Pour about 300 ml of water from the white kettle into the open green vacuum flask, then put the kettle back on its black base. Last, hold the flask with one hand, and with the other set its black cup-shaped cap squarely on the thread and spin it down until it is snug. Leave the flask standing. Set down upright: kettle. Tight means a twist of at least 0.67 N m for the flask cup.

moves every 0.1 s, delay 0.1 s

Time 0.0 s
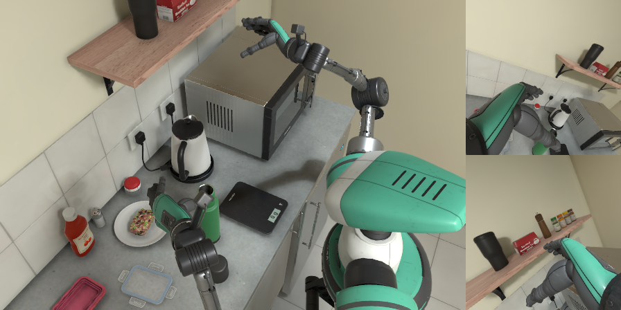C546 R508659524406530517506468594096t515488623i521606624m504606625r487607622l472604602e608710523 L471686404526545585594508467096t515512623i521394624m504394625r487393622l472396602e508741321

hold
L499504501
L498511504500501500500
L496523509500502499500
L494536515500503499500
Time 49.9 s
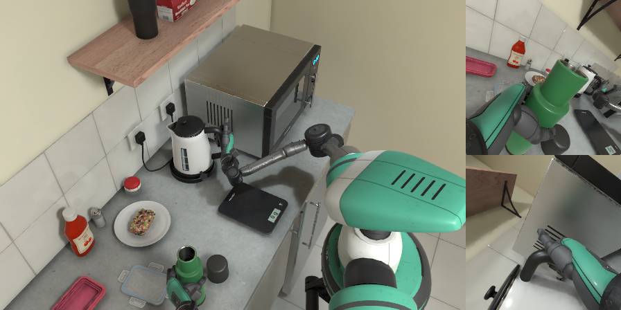C546 R476774552420485558559496581000t566596579i522547579m505543575r488539568l471541565e576762523 L469787409539542582590501456057t515489624i521419625m504415625r488413621l473414609e538788311

hold
R500498500499499502500
R500498502498498502500
R500499505498497503500
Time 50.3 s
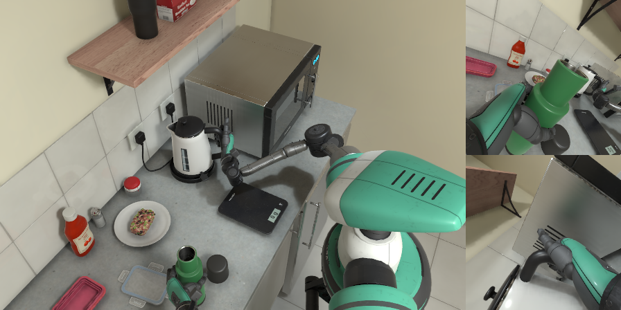C546 R476774552420485558559496581000t566596578i522547579m505543575r488539568l471541565e576762523 L469787409539542582590501456057t515489624i521419625m504415625r488413621l473414609e538788311

R500500506497496503500
R499502507497495504500
R499502507497495504500
R500504504
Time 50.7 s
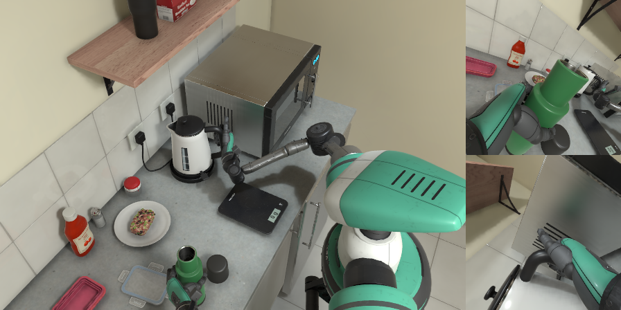C546 R476775555417484554554500584000t566596578i522547579m505543575r488539568l471541565e578761524 L469787409539542582590501456057t515489624i521419625m504415625r488413621l473414609e538788311

R501505502
R501506499
R501505499
R501504499
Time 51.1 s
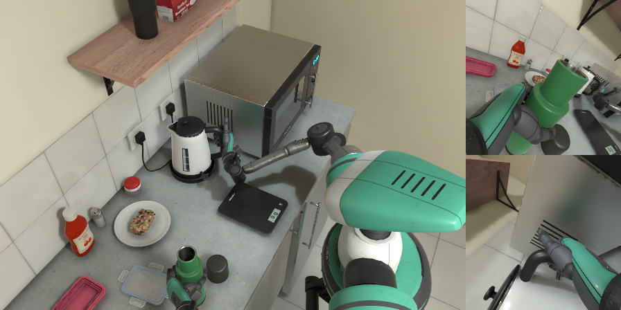C546 R475778556416483552552502585000t566596578i522547579m505543575r488539568l471541565e578761524 L469787409539542582590501456057t515489624i521419625m504415625r488413621l473414609e538788311

R500504500i500500494m500501494
R500504501
hold
hold
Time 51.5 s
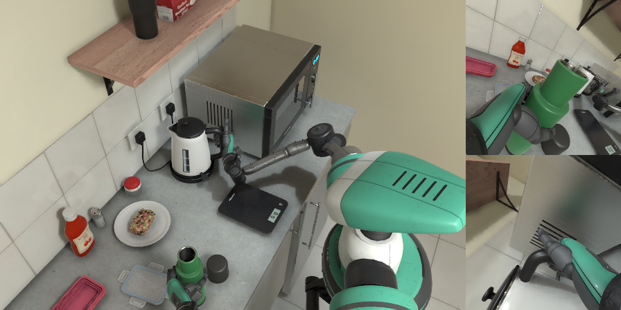C546 R475778555416483552552502585000t566595578i522547579m505543574r488539568l471541565e578761524 L469787409539542582590502456057t515489624i521419625m504415625r488413621l473414609e538788311

R500503501i501500494m500501494
R500501501
R500498502
R501496502i500500494r500501495
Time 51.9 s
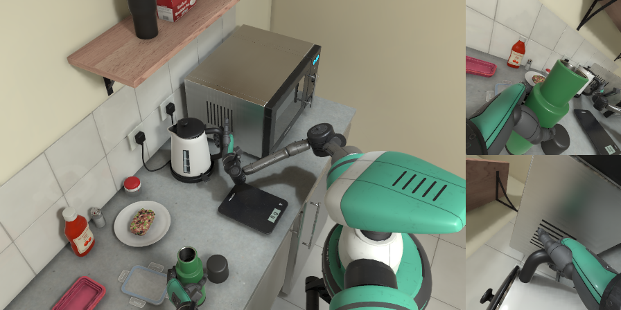C546 R475778555416483552552503585000t566596578i522546579m505542574r489538568l471541565e578761524 L469787409539542582590502456057t515489624i521419625m504415625r488413621l473414609e538788311

R502495500500502500500
R503495498500504501500
R503495497499506501500
R503496497499506501500
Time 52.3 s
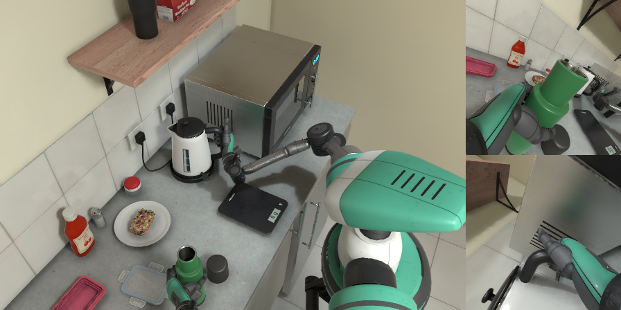C546 R476778556417483554554502584000t566596578i522546579m505542574r489538568l471541565e578761524 L469787410539542582590501456057t515489624i521419625m504415625r488413621l473414609e538788311

R502499498500504501500
R502502498
R502503499499501502500
R501504500
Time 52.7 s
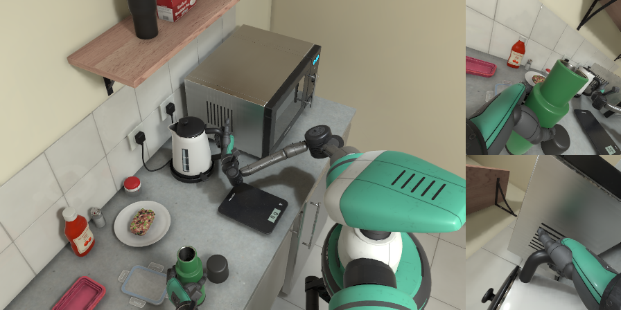C546 R477778555420483558559501581000t566595578i522546579m505542574r489538568l471541565e576763523 L469787409539542582590501456057t515489624i521419625m504415625r488413621l473414609e538788311

R500504500
R500505500
L500499501499500500500
hold
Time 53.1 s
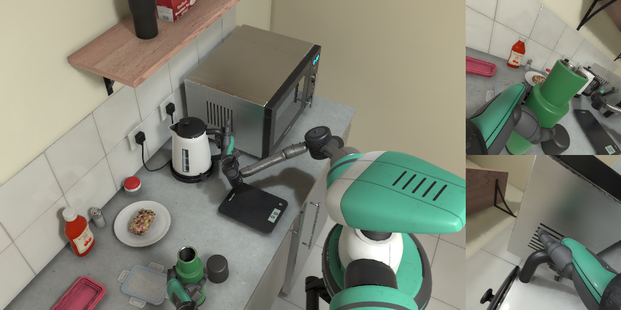C546 R477778555421482559559503581000t566595578i522546579m505542574r489538568l471541565e576764523 L469787409539542582590502456057t515489624i521419625m504415625r488413621l473414609e538788311

Ri500500494m500501494
hold
hold
R500503501m500502493l500501497 L500499501
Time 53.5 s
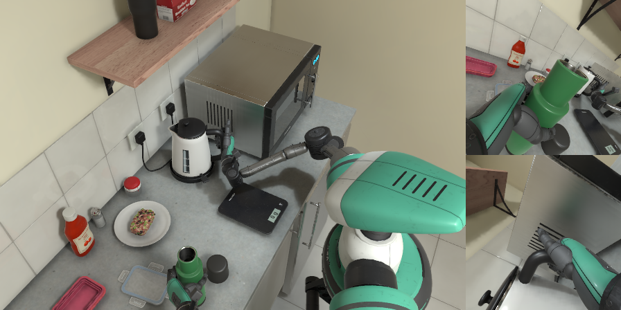C546 R477778555421482559559503581000t566596578i522546578m505542574r489538568l471541565e576764523 L469787409539542582590501456057t515489624i521419625m504415625r488413621l473414609e538788311

R500502502
R500500502r500502495
R500497501l500501497 Lr500508500l500503501
R500495501
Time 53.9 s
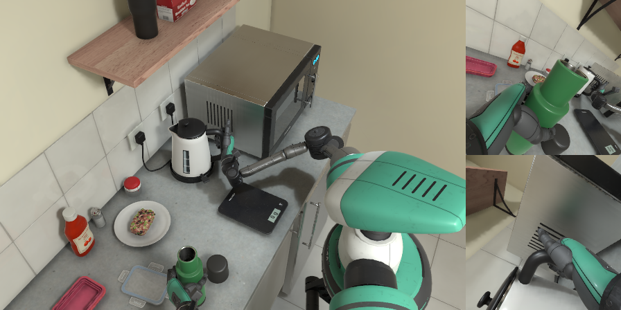C546 R477778555421483559559503581000t566596578i522546578m505541574r489538567l472540564e576764523 L469787409539542582590501456057t515489624i521419625m504415625r488413621l473414609e538788311

R500492501
R500492503
R500493503e499494502
R500495503
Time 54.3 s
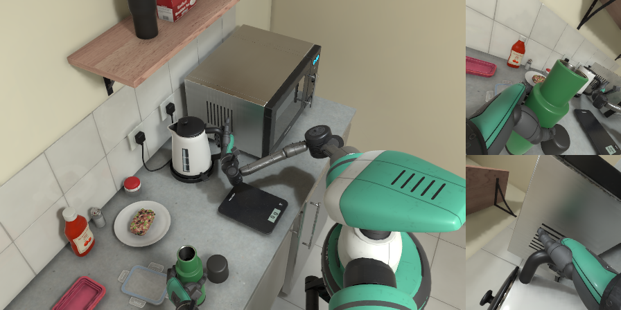C546 R476777556421483559559502581000t566596578i522546579m505541574r489538567l472540564e576763523 L469786410539542582590501456057t515489624i521419625m504415625r487412621l472414609e538788311

hold
Ll501502500
hold
hold
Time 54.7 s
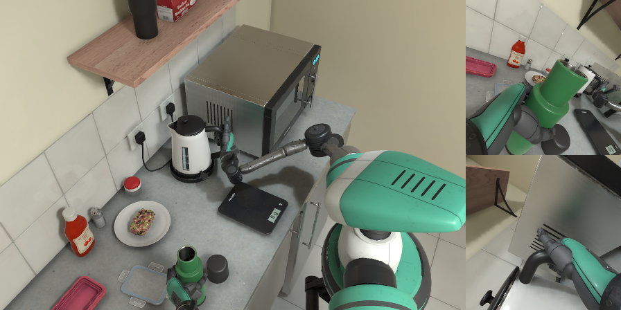C546 R476776556421484559559502581000t566596578i522546579m505541574r489538567l472540564e576762524 L469786409539542582590501456057t515489624i521419625m504415625r487413621l473414609e538788311

R501498500
R501499500
R501501500
R500502500
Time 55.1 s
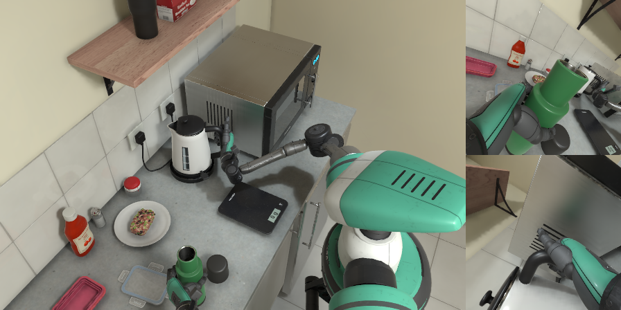C546 R476776557421483559559502581000t566596578i522546579m505541574r489538567l472540564e576762524 L469786409539542582590501456057t515489624i521419625m504415625r487412621l473414609e538788311

R500503500
R501503500
R501504500
R501504500
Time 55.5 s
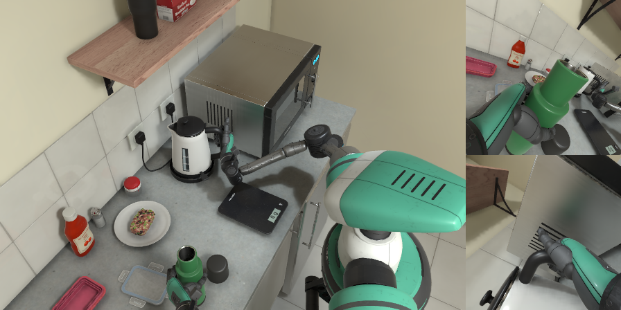C546 R476778557421483559559502581000t566596578i522546579m505541574r489538567l472540564e575762523 L469786409539542582590501456057t515489624i521419625m504415625r487412621l473414609e538788311

R500504500
R500504501
Rl500501497
hold
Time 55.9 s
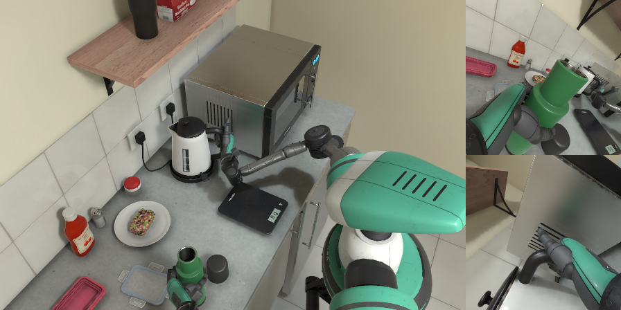C546 R476778556421482559559503581000t566596578i522545578m505541574r489538567l472540564e575763523 L469786409539542582590501456057t515489624i521419625m504415625r487412621l473414609e538788311

R500504501
Rm500502493l500501497
hold
R500505501498500500500i500501498m500502498r500502499l500501500
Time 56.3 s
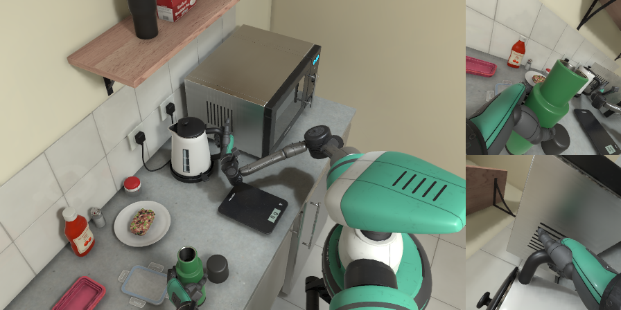C546 R476778556421482559559503581000t566596578i522545578m505541573r489537567l472540564e575763523 L469786409539542582590501456057t515489624i521419625m504415625r487412621l473414609e538788311

Ri500508510m500510517r500509516l499508510
R500504500i501525523m500527531r499527531l498520523
R500503499501501498500i501532523m501539533r498535533l497526523
R500500497502500498500i501525514r498528521l497522515
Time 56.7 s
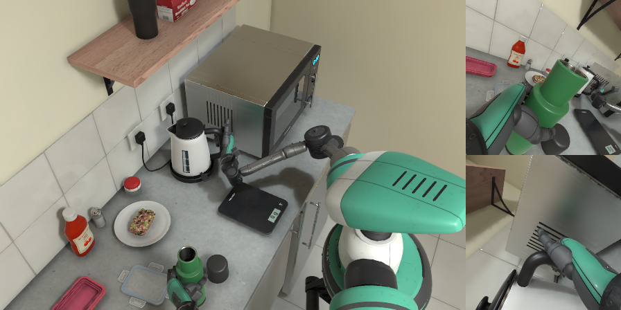C546 R476779556421483559559505581000t566595579i522550585m504546583r489542577l471543571e575763523 L469786409539542582590501456057t515489624i521419625m504415625r487412621l473414609e538788311

R500499496502500499500t499500501i501514505l498511505
Rm500507501r500508502l499504501
R500499498501500500500r500505501
hold
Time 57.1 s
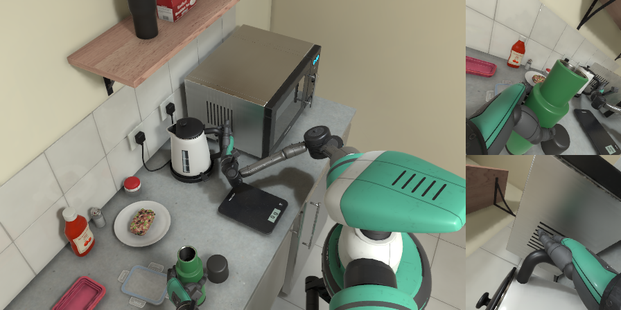C546 R476779555421483559559502581000t564595580i523580605m505582611r487575605l468568591e575763523 L469786409539542582590501456057t515489624i521419625m504415625r487412621l473414609e538788311

R500500500
hold
R501500500
R506500499499500500500
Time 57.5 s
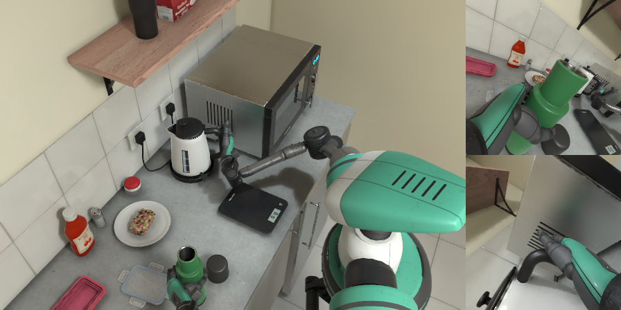C546 R476779555421483558559501581000t564595580i523581605m505584611r487578606l468568591e575763523 L469786409539542582590501456057t515489624i521419625m504415625r487412621l473414609e538788311

R514502498498500501500
R520502496
R522502494498500501500 Ll500503501
R523500491
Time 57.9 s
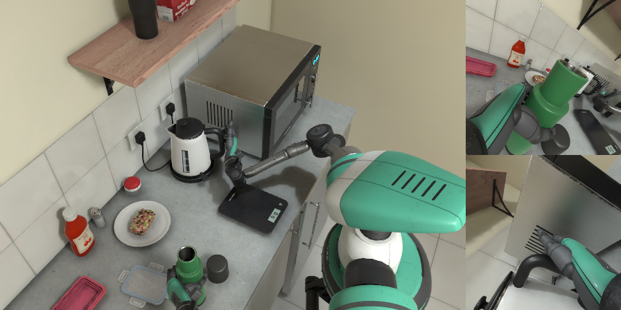C546 R480779554421483559559503581000t564595580i523581605m505584611r487578606l468568591e578762524 L469786409539542582590501456057t515489624i521419625m504415625r487412621l473414609e538788311

R524500487499500501500
R524498482
R524496478
R520495479
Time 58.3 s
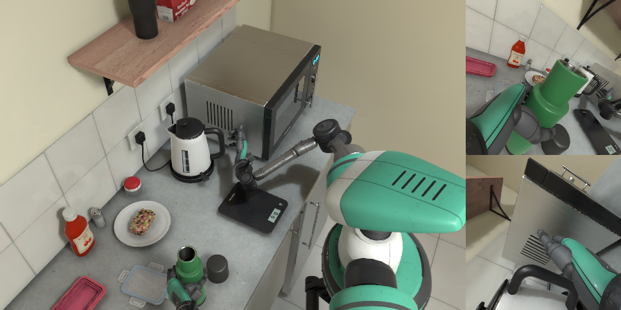C546 R490780549421484559559505581000t564595580i523581605m505584611r487578606l468568591e584758526 L469786409539542582590501456057t515489624i521419625m504415625r487412621l472414609e538788311

R514496484
R508497491
hold
Ll501502500
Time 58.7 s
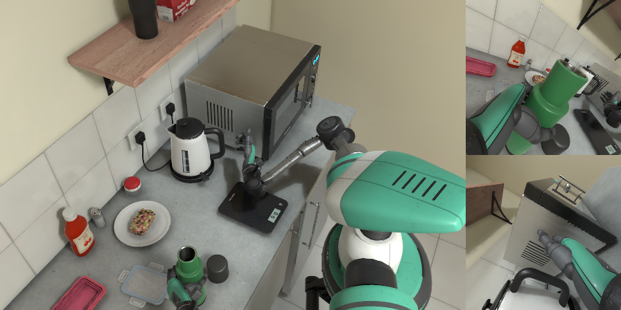C546 R496778542421483559559505581000t564595580i523581605m505584611r487578606l468568591e586756527 L469786409539542582590501456057t515489624i521419625m504415625r487412621l472414609e538788311

L500499500
hold
hold
hold
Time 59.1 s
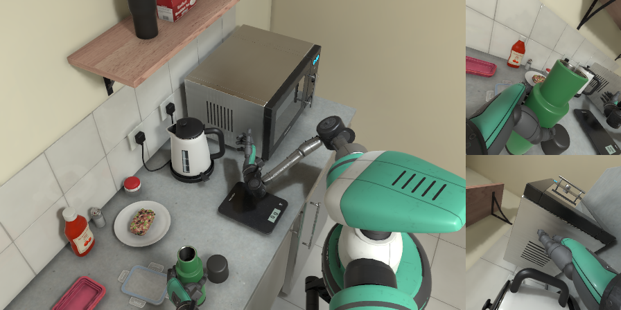C546 R497778542421483559559505581000t564595580i523581605m505584611r487578606l468568591e586756527 L469786409539542582590501456057t515489624i521419625m504415625r487412621l473414609e538788311

R499500500
hold
hold
hold
